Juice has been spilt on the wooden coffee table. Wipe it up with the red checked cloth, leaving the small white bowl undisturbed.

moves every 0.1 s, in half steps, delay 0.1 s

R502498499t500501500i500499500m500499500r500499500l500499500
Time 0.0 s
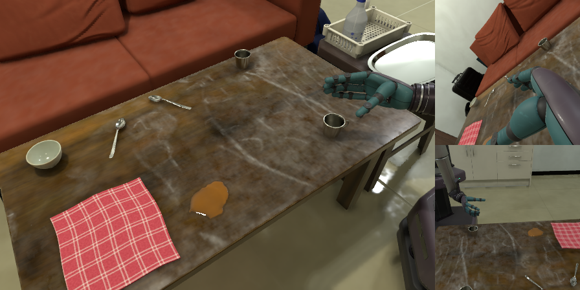C547 R566612388406509468468503595096t515488623i521606624m504606625r487607622l472604602e627524392

R489496494503500497500t500504501i500498501
R473490484508498493500t500509502i500495501m500497500r500496500l500498501
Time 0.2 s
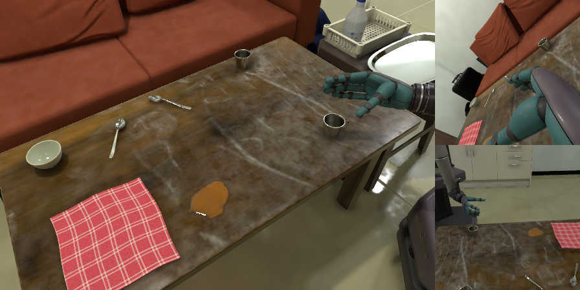C547 R566612388406509468469503595096t515489623i521605624m504606625r487606622l472603603e627524392

R444484469514496488500t500502501i500498501m500497500r500497500l501497502
R420478453520496483500i500499500m500499500r500499500l500501500
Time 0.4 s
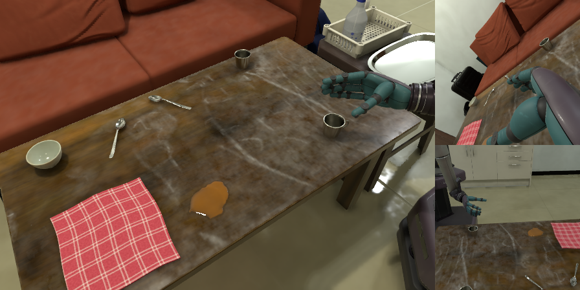C547 R563611387406512468468501595094t515494624i521602625m504604625r488604622l472603603e627523391

R398472440524494479500t500502500i500498500r500497500l500498501
R387468434526494475500t500510501i500494501m500498500r500495500l500496502
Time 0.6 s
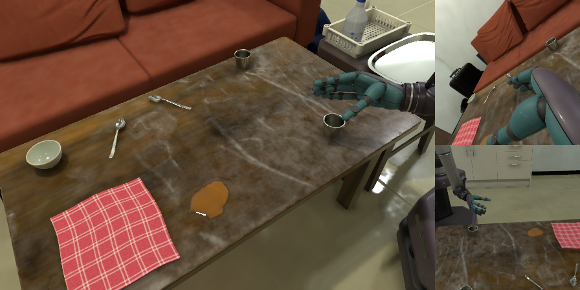C547 R556610383407518468467497594095t515492624i521601626m504604625r488603622l472602603e626520387

R382466431527494474500t500504500i500500499m500495500l500498501
R379466431526494472500t500501499r500496500l500499501
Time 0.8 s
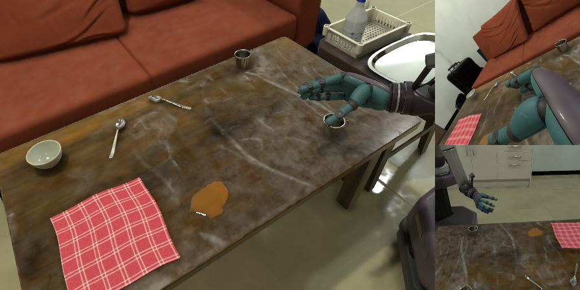C547 R547608378409527468465493593085t515499625i521594627m504603625r488599622l472599605e625516380

R379468431525494473500t500499499i500505498m500495500r500497500
R379470431523494472500t500502500i500504498m500495500r500496500l500498501
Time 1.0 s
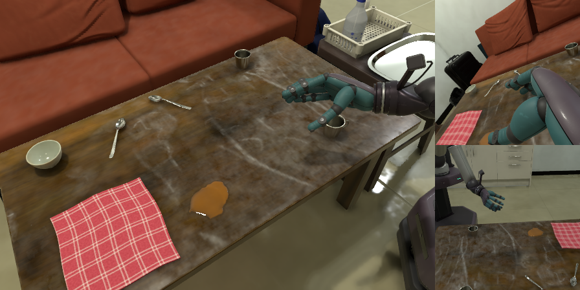C547 R537606372412537469462489592084t515498624i521594627m504599625r488597622l472600605e625512373

R379472431520494472500i500498498m500495500r500497500l500496502
R377472429520494472500t500505500i500506498m500499500r500499500l500498501
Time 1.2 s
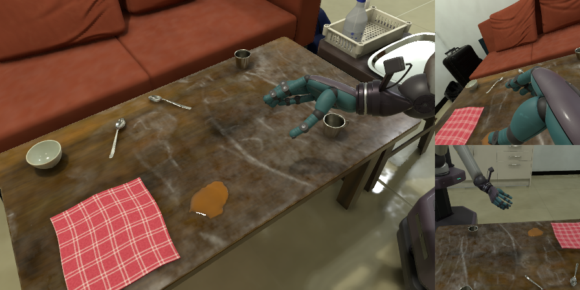C547 R527604367416546470460486590081t515499624i521594627m504596625r488595622l472597606e624511367

R379474428520494472500t500513500i500502499m500498500l500499501
R379476428520490472500t500503500i500500499m500496500r500496500l500496502
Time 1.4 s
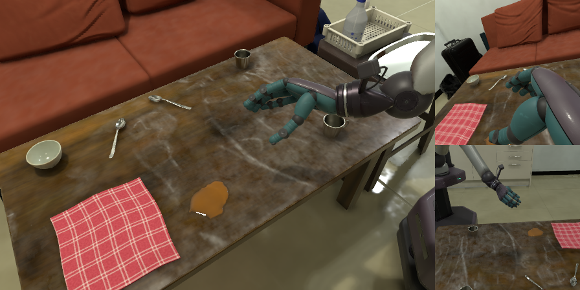C547 R517602361421554471457484589079t515502625i521597626m504595625r488594622l472596607e623511361

R386480432519488473500i500495499l500497501
R397482439516488476500t500499500i500501500m500499500r500497500
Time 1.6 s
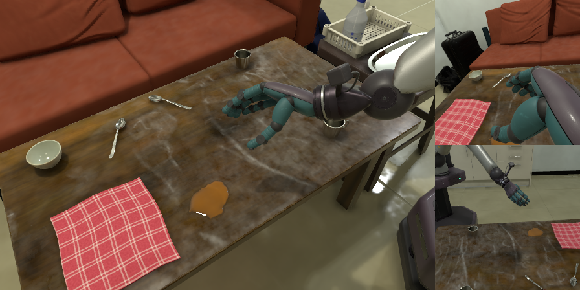C547 R507601356426562473454483587072t515507625i521595626m504592625r488592622l472594608e620512354

R406484444516488478500t500499500i500501500m500498500r500498500l500498501e466544418
R412486447515488481500t500501500i500498500m500499500r500499500e466550445
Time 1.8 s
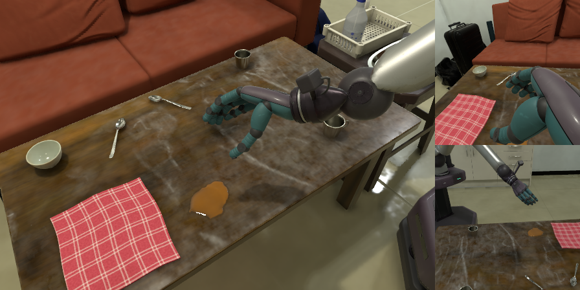C547 R498601351432568473449483585073t515505625i521596626m504591625r488591622l472593608e617515347

R416488449514486483500t500509500i500492500m500497500e461556489
R417490450511486482500t500499500i500499500m500499500e455568534
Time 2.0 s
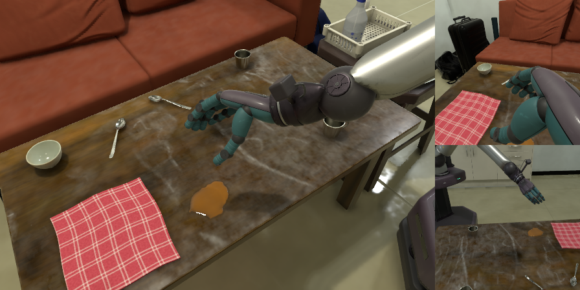C547 R491600347437573474446482582071t515506625i521593626m504590625r488590622l472591608e615518341

R412494447510484484500i500497500m500499500e447588554
R406496449508484485500
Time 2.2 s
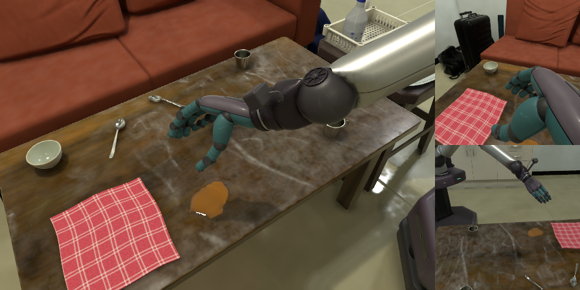C547 R484599342441577474441482579067t515508625i521591626m504589625r488590622l472591609e611523342

R415498457503484492500
R431498470500488497500
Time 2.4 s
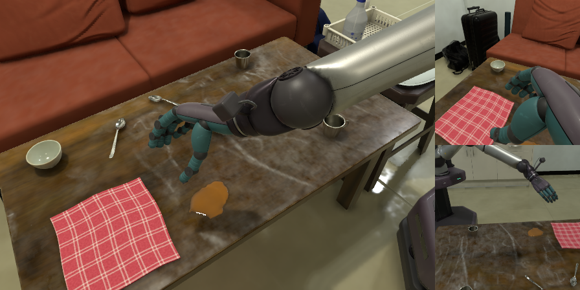C547 R476599337446580473437483576069t515505625i521589626m504589625r488590622l472591609e606532347

R457498484498492501500
hold
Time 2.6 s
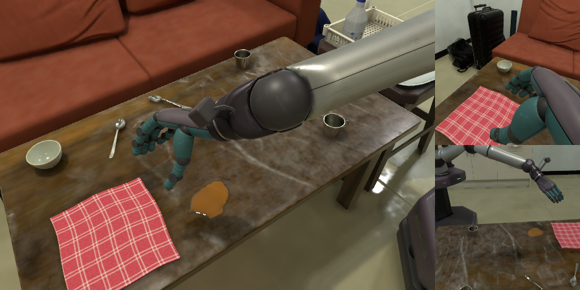C547 R471599335448580471434484574069t515505625i521589626m504589625r488590622l472591609e603541348

hold
hold
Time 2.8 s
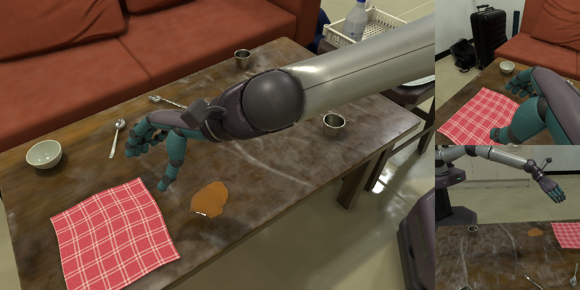C547 R469599334448580470434484573069t515505625i521589626m504589625r488590622l472591609e601545348

hold
hold
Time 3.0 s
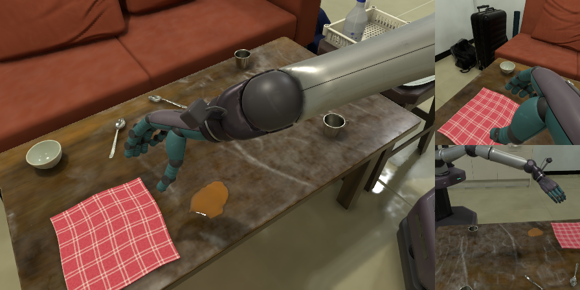C547 R469599334448580470434484573069t515505625i521589626m504589625r488590622l472591609e601545348

hold
hold
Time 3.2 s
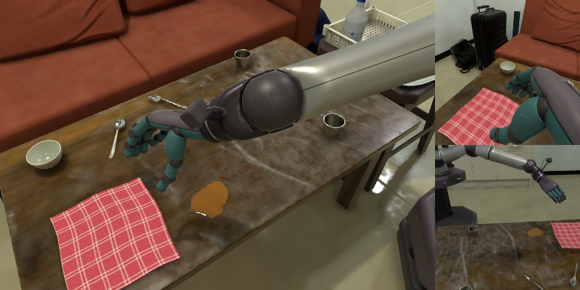C547 R469599334447580470434483573069t515505625i521589626m504589625r488590622l472591609e601545348

R504496502
hold
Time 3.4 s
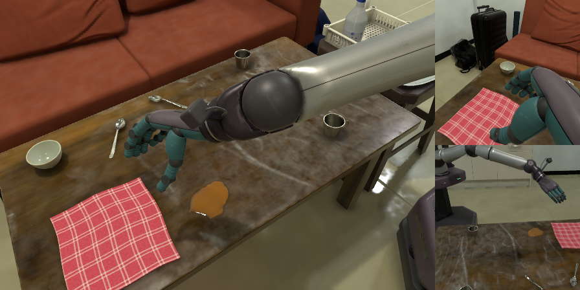C547 R469599334447580470434483573069t515505625i521589626m504589625r488590622l472591609e601545348

hold
R504496502
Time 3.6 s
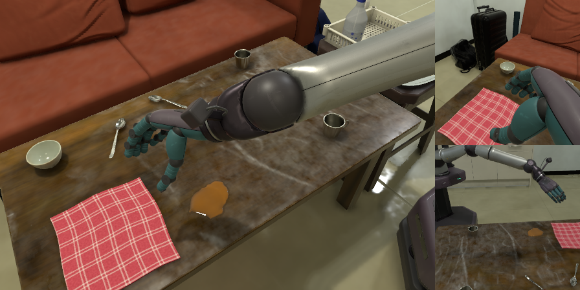C547 R469599334447580470434483573069t515505625i521589626m504589625r488590622l472591609e601545348

hold
hold
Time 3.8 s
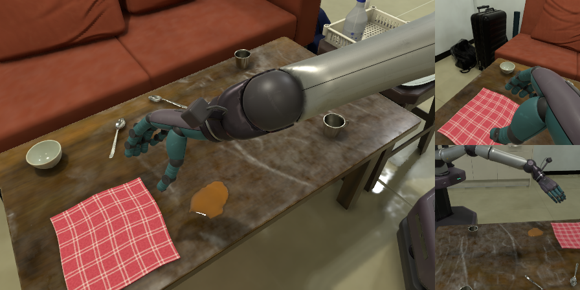C547 R469599334447580470434483573069t515505625i521589626m504589625r488590622l472591609e601545348

hold
R503502500
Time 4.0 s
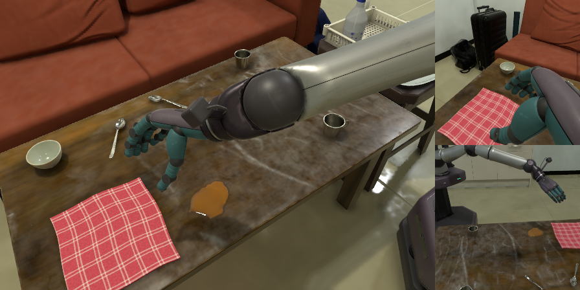C547 R469599334447580470434483573069t515505625i521589626m504589625r488590622l472591609e601544348

R503510500e499514498
R503524500e499530498
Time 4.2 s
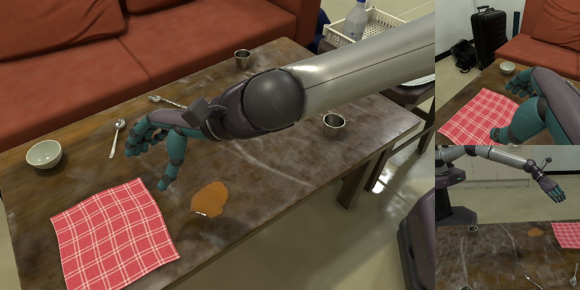C547 R469599334447580470434483573069t515505625i521589626m504589625r488590622l472591609e601544348

R503540500e499546498
R503552500e499556498
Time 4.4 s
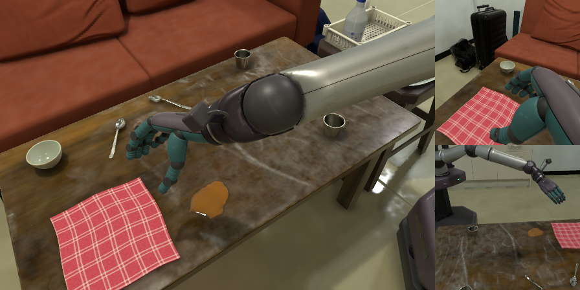C547 R469600334447580470434483573069t515505625i521589626m504589625r488590622l472591609e601546348

R501564502e499564498
R501562502e499564498
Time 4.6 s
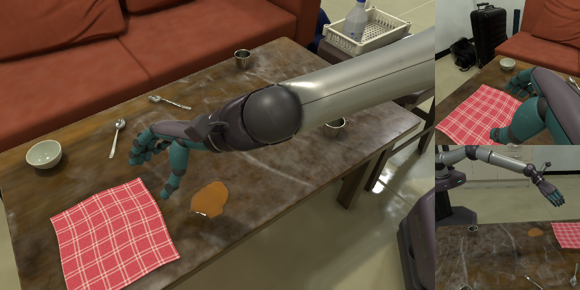C547 R469606334447580470434483573069t515505625i521589626m504589625r488590622l472591609e601550348

R501560502e499562498
R503552500e499558498
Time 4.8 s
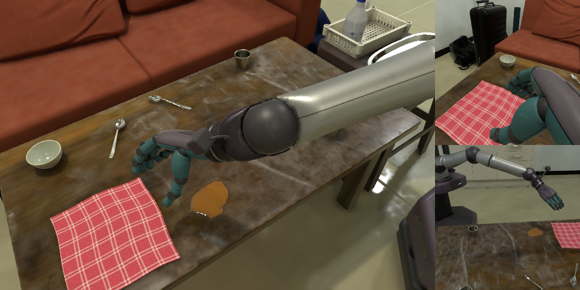C547 R469612334447580470434483573069t515505625i521589626m504589625r488590622l472591609e601555348

R503552500e500558500
R503552500e500558500
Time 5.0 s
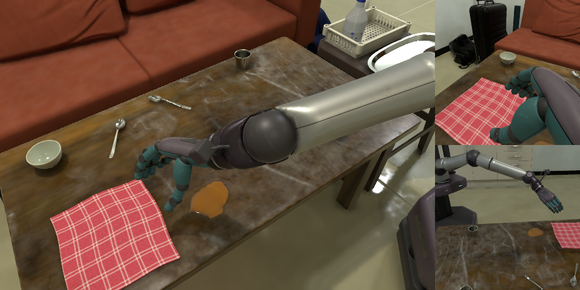C547 R469616334447580470434483573069t515505625i521589626m504589625r488590622l472591609e601560348

R503554500e498560501
R501552502e498560501
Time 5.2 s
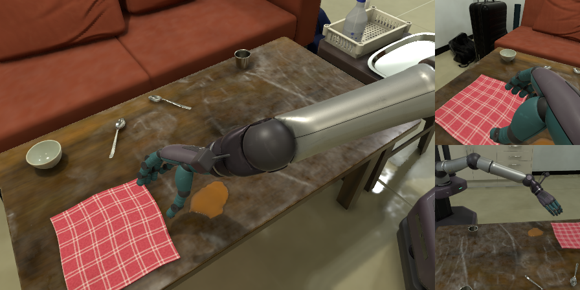C547 R469621334447580470434483573069t515505625i521589626m504589625r488590622l472591609e601564348

R501552502e500558500
R501550502e499556498
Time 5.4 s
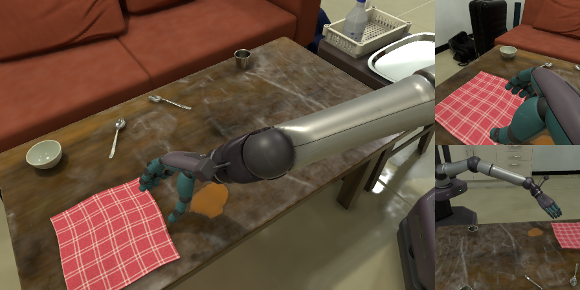C547 R469625334447580470434483573069t515505625i521589626m504589625r488590622l472591609e601569348

R503548500e500554500
R503546500e500554500
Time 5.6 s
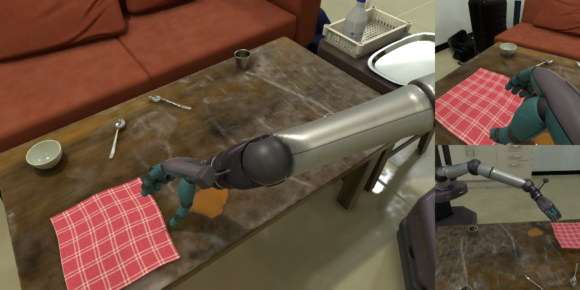C547 R469630334447580470434483573069t515505625i521589626m504589625r488590622l472591609e601573348

R503540500e501552502
R501528502e500540500
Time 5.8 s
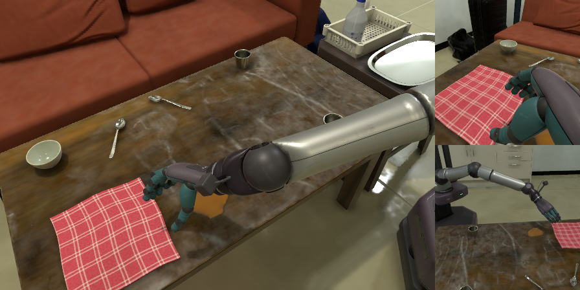C547 R469634334447580470434483573069t515505625i521589626m504589625r488590622l472591609e601577348

hold
R501502502
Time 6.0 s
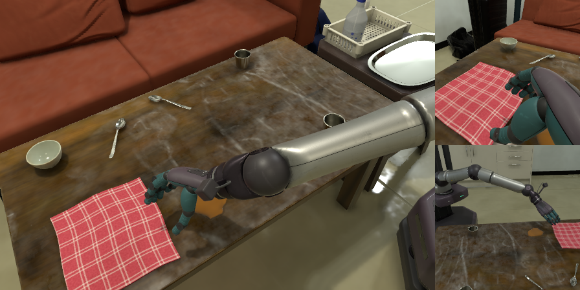C547 R469636334447580470434483573069t515505625i521589626m504589625r488590622l472591609e601581348

hold
hold
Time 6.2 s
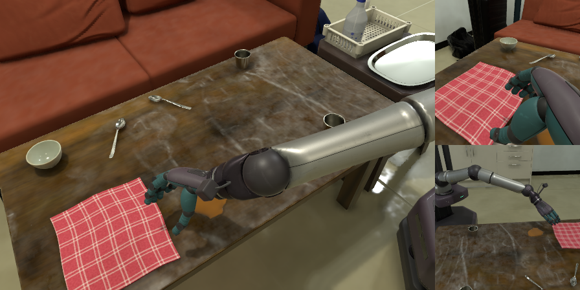C547 R469636334447580470434483573069t515505625i521589626m504589625r488590622l472591609e601582348

R492514497497498505500
R482530492494496511500
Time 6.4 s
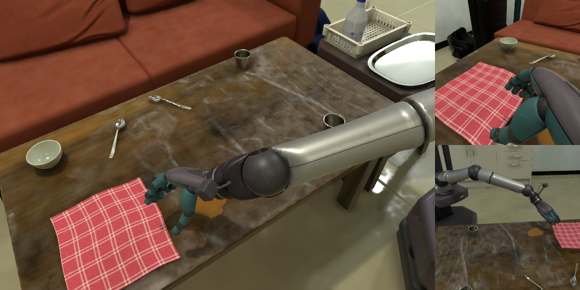C547 R469636334447580470434483573069t515505625i521589626m504589625r488590622l472591609e601582348

R474546485492496515500
R471552485492496515500
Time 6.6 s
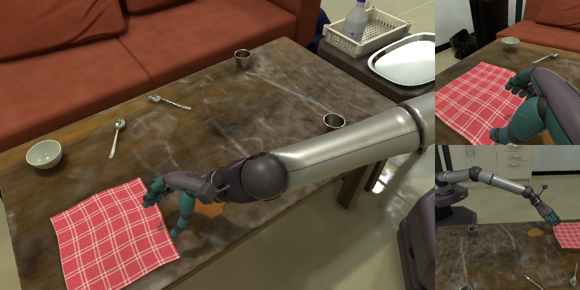C547 R467639333445577468433483572069t515505625i521589626m504589625r488590622l472591609e601584348

R475552487495496512500
R482550492495498510500
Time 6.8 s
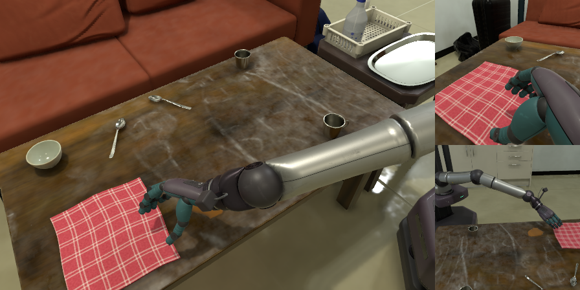C547 R465643332443574466433481572069t515505625i521589626m504589625r488590622l472591609e599589346

R489542494
R495536497
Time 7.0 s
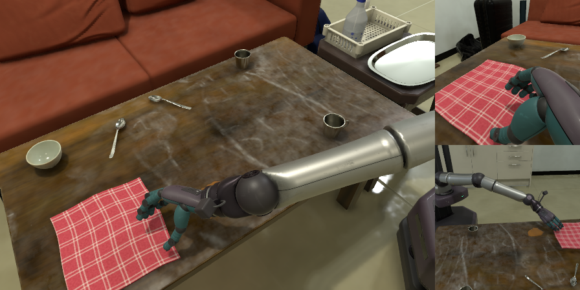C547 R463648331441573465433481572069t515505625i521589626m504589625r488590622l472591609e598595345

R499530498
R500524500t500503500i500497500m500497500r500496500l500497501
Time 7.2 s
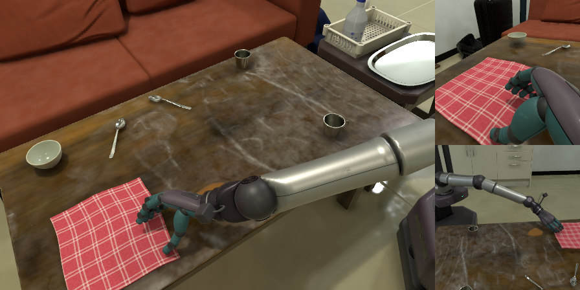C547 R462651331440572464433480572069t515505625i521589626m504589625r488590622l472591609e598598344

R502516499501500502500
R503510500504500502500t499504500i501497500m500495500r500495500l500496500
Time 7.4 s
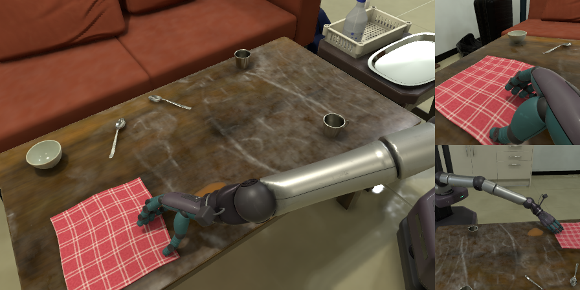C547 R462652331440572464433480572067t516506625i520587626m504587625r488588622l472590609e598600344

Rt498504500i501497500m500496500r500496500
R503508500504500502500t498504500i500496500m500495500r500495500l500496500
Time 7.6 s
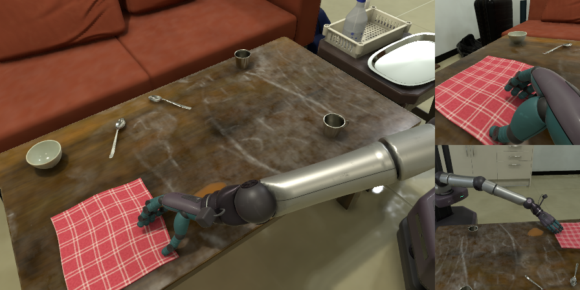C547 R462652331440572465433479572063t517507625i521586626m504585625r488586622l473587609e598601344

R503508500505500503500t497504500i500496500m500495500r500495500l500495500
R503508500508500503500t497504500i500496500m500495500r500495500l500494500
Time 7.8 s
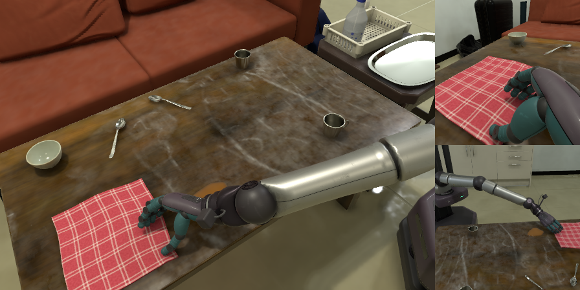C547 R462652331439572465433478571059t518509625i521583626m504582625r488584622l473586609e598601344

R502508499508500503500t497504500i500496500m500495500r500495500l499495500
R503508500508500503500t497510500i500495500m500495500r499495500l499495500
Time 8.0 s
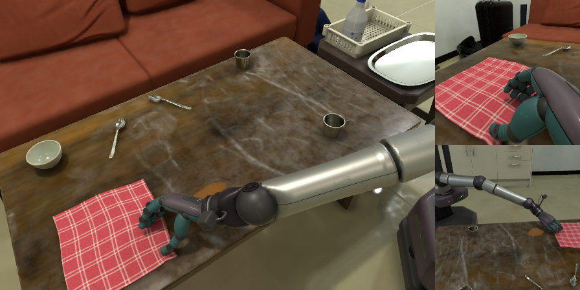C547 R462652331439572466434477571055t518510625i521582626m504579625r488581622l473582609e598600343

R503510500508502503500i500495500m500495500r499495500l499495500
R503508500510502505500t496508500i500494500m500495500r500495500l500494500
